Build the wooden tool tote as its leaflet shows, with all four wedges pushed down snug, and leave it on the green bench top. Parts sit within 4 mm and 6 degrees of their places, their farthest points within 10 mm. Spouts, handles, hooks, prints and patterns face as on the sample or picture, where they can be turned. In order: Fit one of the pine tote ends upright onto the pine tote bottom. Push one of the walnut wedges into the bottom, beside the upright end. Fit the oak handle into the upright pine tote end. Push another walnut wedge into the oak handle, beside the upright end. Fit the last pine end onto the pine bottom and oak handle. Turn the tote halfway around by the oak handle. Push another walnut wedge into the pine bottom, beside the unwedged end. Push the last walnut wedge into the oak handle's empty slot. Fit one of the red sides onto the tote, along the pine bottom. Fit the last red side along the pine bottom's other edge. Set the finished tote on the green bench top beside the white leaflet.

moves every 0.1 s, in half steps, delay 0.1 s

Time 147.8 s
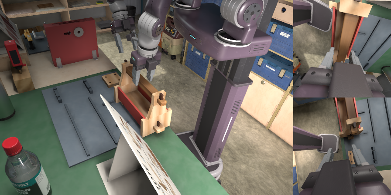C539 R484615472525587457414499449060e496502508 L500623423492599515414501449050e531502423

hold
hold
L502498499
L502500499500500500460
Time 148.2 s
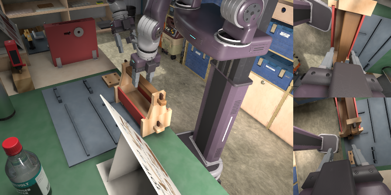C539 R484615472525587457414499449060e496502508 L500623423492599515414500449050e531502423

L502500499500500500460
L503498501500500500465
hold
L503490501
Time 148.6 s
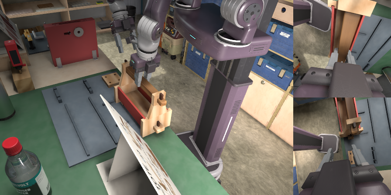C539 R484615472525587457414499449060e496502508 L500623423492599515414501449027e531502423

L503478501
L507466491
L518460472
L532462448
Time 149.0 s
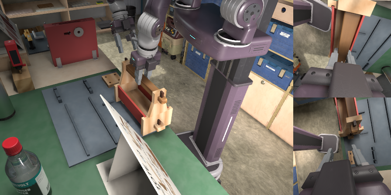C539 R484615472525587457414499449060e496502508 L501619421492599515414501449027e535498422

L546478426
L553490413
L555496410
L553496411497502499500
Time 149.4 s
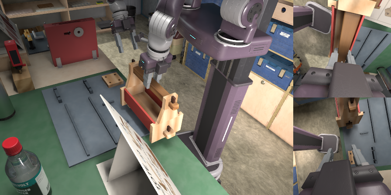C539 R484615472525587457414499449060e496502508 L512615402491598516414501449027e543496412

L553496413
L553494413
L555494412498500501500
L555494410
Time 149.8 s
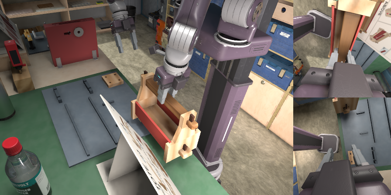C539 R484615472525587457414499449060e496502508 L524615383492598516413501450027e550498401

L555494410
L553494413499502498500
L553494413
L553494413
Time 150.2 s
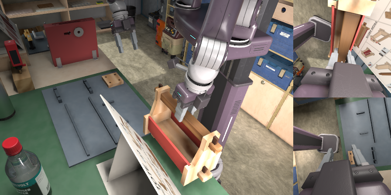C539 R484615472525587457414499449060e496502508 L534615366492598516413501451027e557501390

L555494410
L555494410496502501500
L553494413
L548502421497500499500
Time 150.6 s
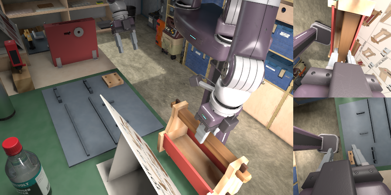C539 R484615472525587457414499449060e496502508 L546615346492598516412500452027e564507380

L539516433
L523526453
L509526478
L502516495
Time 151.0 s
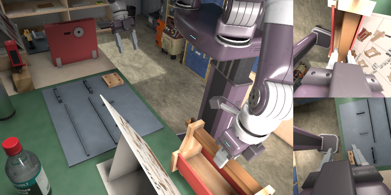C539 R484615472525587457414499449060e496502508 L553621333493598516412501452027e566516373

L501502502
hold
hold
hold
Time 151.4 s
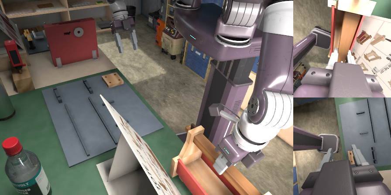C539 R484615472525587457414499449060e496502508 L552622333492599515412501452027e566516373

hold
hold
L501492504
hold
hold
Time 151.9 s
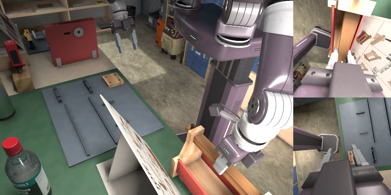C539 R484615472525587457414499449060e496502508 L552622333492599515412501452027e566516373

hold
L501502504
L501510504501502502500
L501510504
L503504501
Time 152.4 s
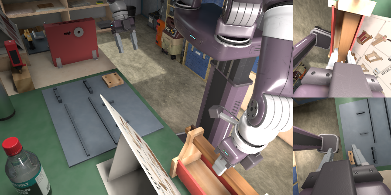C539 R484615472525587457414499449060e496502508 L552625333492598516412500453027e566518372

L501500504
L501496504
hold
hold
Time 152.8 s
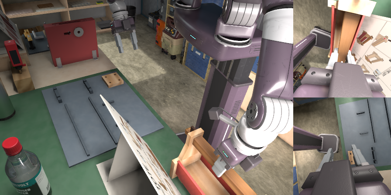C539 R484615472525587457414499449060e496502508 L552625333492598516412500453027e566519372

L501498504500500500533
L501496504
L501486504
L501472504
L503454503494500502500
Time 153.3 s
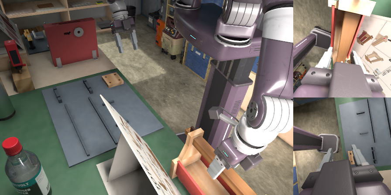C539 R484615472525587457414499449060e496502508 L552622333492598516412500453060e567517373

L506438504489498504500
L509434507481498507500
L513436508474498511500
L513442508472496512500
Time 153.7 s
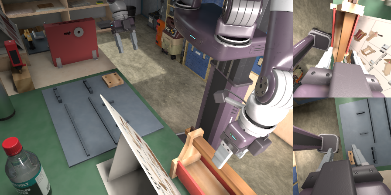C539 R484616472525587457414499449060e496502508 L554609333486599501413488453060e570504382

L511448507476496509500
L508462505483498506500
L505476502489500504500
L503488501494500502500
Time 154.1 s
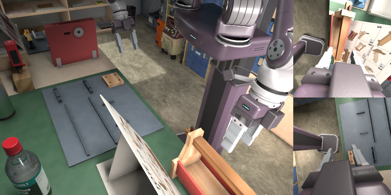C539 R484615472525587457414499449060e496502508 L555601334481597487415478453060e573496391

hold
hold
hold
hold
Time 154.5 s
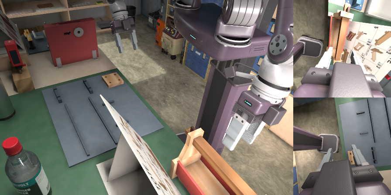C539 R484615472525587457414499449060e496502508 L556601334481597486415477454060e573496392

hold
hold
hold
hold
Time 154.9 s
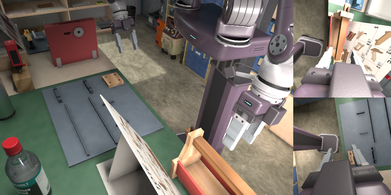C539 R484615472525587457414499449060e496502508 L556601334481597486415477454060e573496391

hold
hold
hold
hold
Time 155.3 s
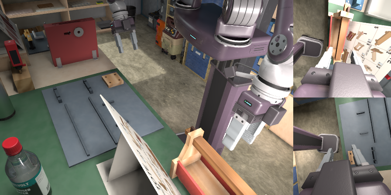C539 R484615472525587457414499449060e496502508 L556601334481597486415477454060e573496391

done
